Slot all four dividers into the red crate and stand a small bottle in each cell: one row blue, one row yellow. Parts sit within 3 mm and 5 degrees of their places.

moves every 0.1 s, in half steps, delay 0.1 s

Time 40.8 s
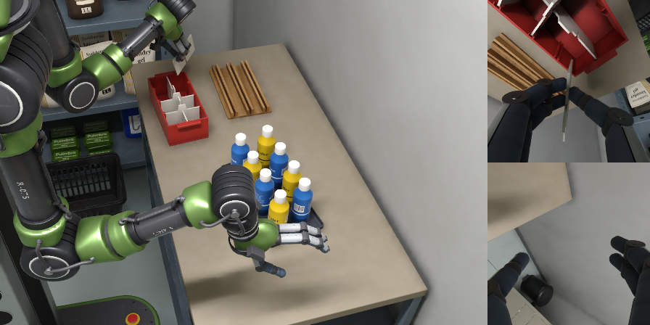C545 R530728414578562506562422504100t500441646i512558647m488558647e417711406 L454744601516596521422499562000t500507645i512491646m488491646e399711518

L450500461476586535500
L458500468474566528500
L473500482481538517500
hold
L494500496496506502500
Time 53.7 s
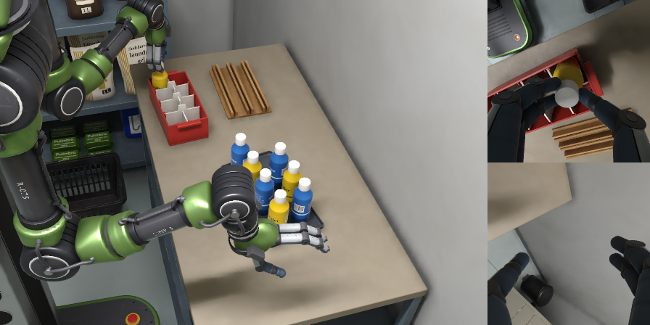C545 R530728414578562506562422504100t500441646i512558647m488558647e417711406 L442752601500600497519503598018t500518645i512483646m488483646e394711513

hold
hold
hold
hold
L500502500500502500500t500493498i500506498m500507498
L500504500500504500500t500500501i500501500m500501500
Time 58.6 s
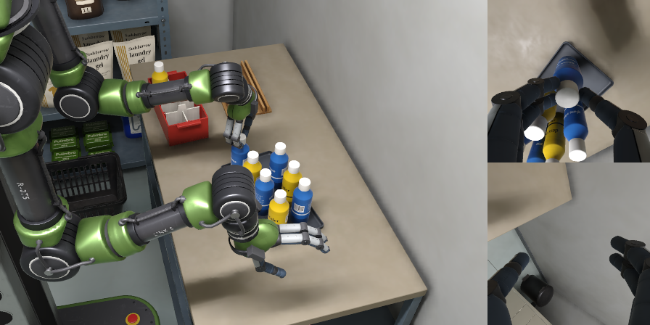C545 R530728413578562506562422504100t500441646i512558647m488558647e417711406 L503752524500600501551499586022t500521646i512482647m488482647e408710514

Lt500492497i500505498m500505498
Lt500485494i500509496m500509496
Lt500483493i500512496m500512496
L498494500
L498470500i500512496m500513496
L494440506
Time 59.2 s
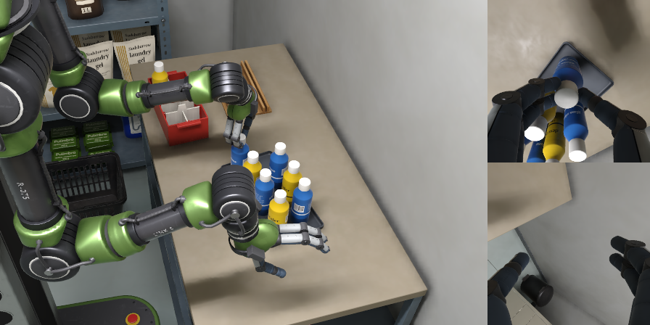C545 R530728413578562506562422504100t500441646i512558647m488558647e417711406 L502752524500600500551499586019t500517644i512482646m488482646e408710514

L482410531500496500500
L464396562500492500500
L442404598500488500500
L427424623500486500500
L420444637500484500500
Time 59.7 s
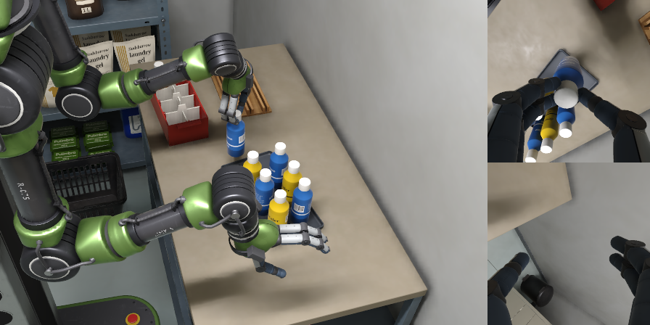C545 R530728413578562506562422504100t500441646i512558647m488558647e417711406 L496734535501600500547499588019t500517644i512482646m488482647e407710515

L418456641500482500500
L416462643500482502500
L416466643502480502500
L416466643502480502500
L416466643502480500500
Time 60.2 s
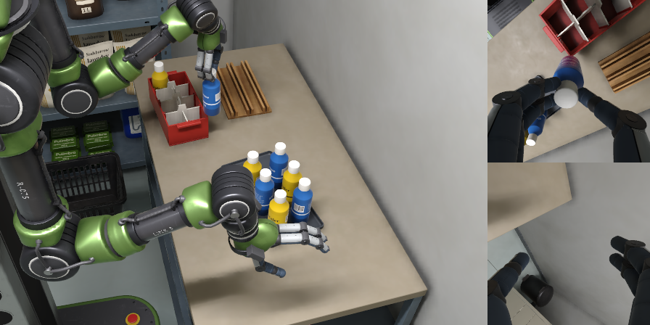C545 R530728414578562506562422504100t500441646i512558647m488558647e417711406 L479725565500600500535500594019t500517644i512482646m488482647e403711519

L416468643502482500500
L416472643502482500500
L420488641502484500500
L424508631502486502500
L442530598502490502500t500486495m500513495
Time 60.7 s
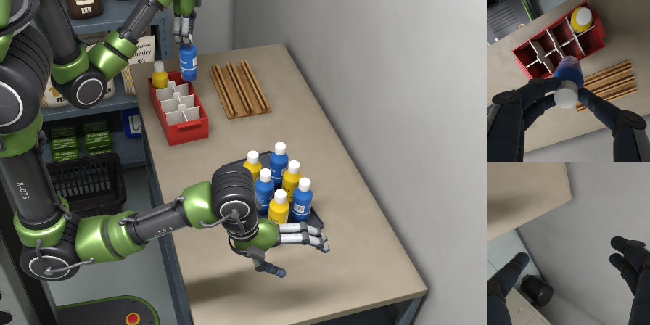C545 R530728414578562506562422504100t500441646i512558647m488558647e417711406 L460721598501600500522500598019t500517644i512482646m488482647e406710527

L463544560
L484536527
L494518508502498500500
L498504500
hold
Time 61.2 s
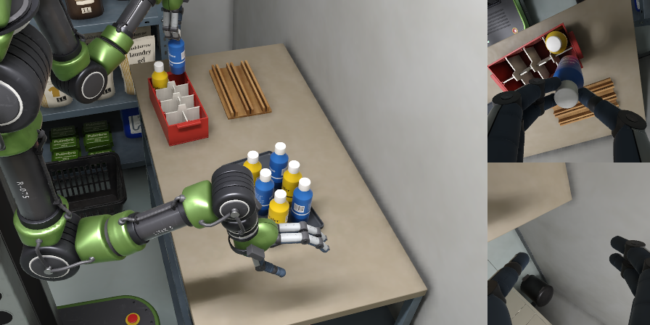C545 R530728414578562506562422504100t500441646i512558647m488558647e417711406 L455727606500600500519500598019t500518645i512483646m488482646e405710527

hold
hold
hold
hold
L498496496
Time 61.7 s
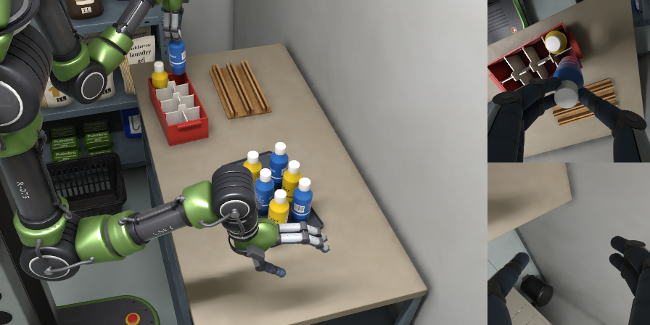C545 R530728414578562506562422504100t500441646i512558647m488558647e417711406 L456727606500600500519499598019t500518645i512483646m488482646e405710527

hold
hold
hold
L498508500496500500500
L498522500492500500500
L498542500
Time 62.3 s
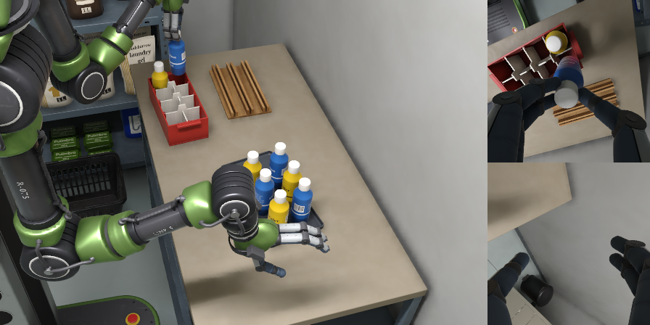C545 R530728414578562506562422504100t500441646i512558647m488558647e417711406 L455729606500600499519501598019t500518645i512483646m488482646e405710528

L498556500496500500500
L498570498
L498576498
L498578498
L498572498
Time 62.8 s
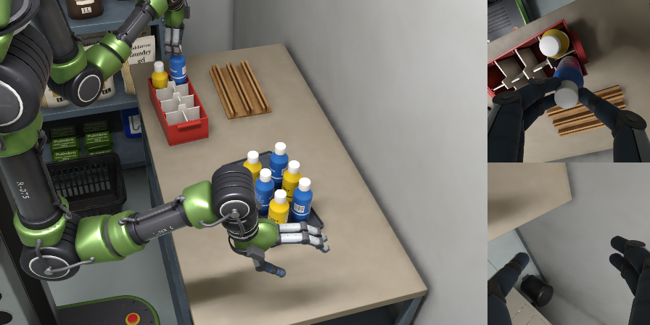C545 R530728414578562506562422504100t500441646i512558647m488558647e417711406 L456743606499600496519504598019t500518645i512483646m488482646e402710524

L498556498
L498538498
L498518498
hold
hold
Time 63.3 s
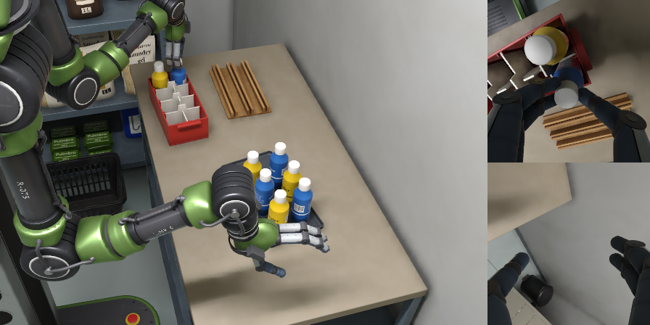C545 R530728414578562506562422504100t500441646i512558647m488558647e417711406 L455752606500600497519503598019t500518645i512483646m488482646e401710523

hold
L498500498500502500500t500490497i500510497m500510497
L498502498500504500500t500497499i500503499m500504499
Lt500501500i500499500m500499500
L498500498t500502500i500498500m500498500
L498498498t500503500i500497500m500497500
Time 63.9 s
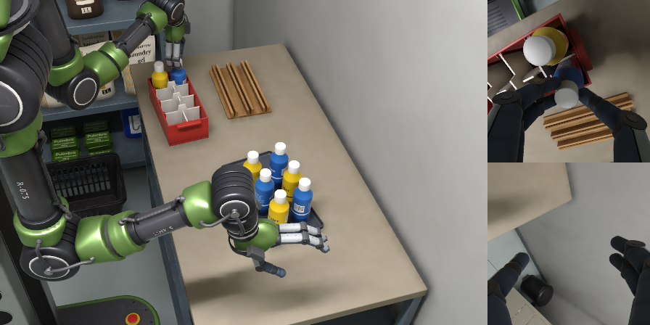C545 R530728414578562506562422504100t500441646i512558647m488558647e417711406 L455752606500600497520503598021t500519645i512481647m488481647e401710523

L498490500t500504500i500496500m500496500
L498466500500502500500t500510500i500489500m500490500
L502440494t500508500i500491500m500492500
L518422465500504500500i500494500
L538418428500508500500
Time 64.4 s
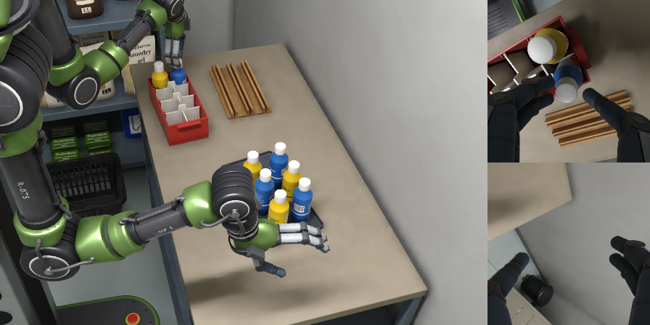C545 R530728414578562506562422504100t500441646i512558647m488558647e417711406 L456746606500600497521503598040t500528645i512472647m488472647e402710523

L556438391500512500500t500501500
L568464368500514500500
L574490357500516500500
L576504355500518500500
L576510355500520498500
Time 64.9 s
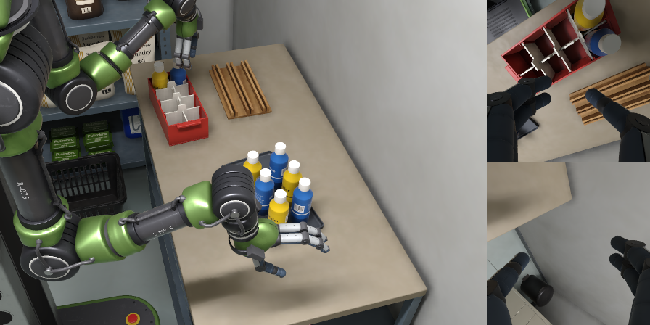C545 R530728413578562505562422504100t500441646i512558647m488558647e417711406 L471737579499600498532502595042t500530645i512471647m488471647e399711517

L578512355500520498500
L578514355500520498500
L575514353500520498500
L578514355500520498500
L578514355500520498500
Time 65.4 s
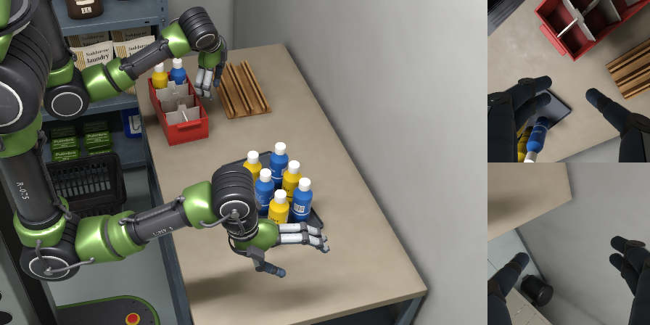C545 R530728414578562505562422504100t500441646i512558647m488558647e417711406 L486739551499600499544501590042t500530645i512471647m488471647e400711515

L578514355500520498500
L578514355500518498500
L576512357500516500500
L570512366500514500500
L558508388
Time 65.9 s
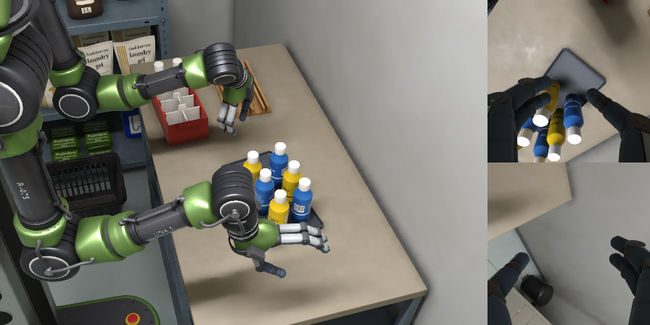C545 R530728413578562505562422504100t500441646i512558647m488558647e417711406 L504743518499600501556500583042t500530645i512471647m488471647e412709512

L541506417498506498500
L523502453
hold
hold
hold
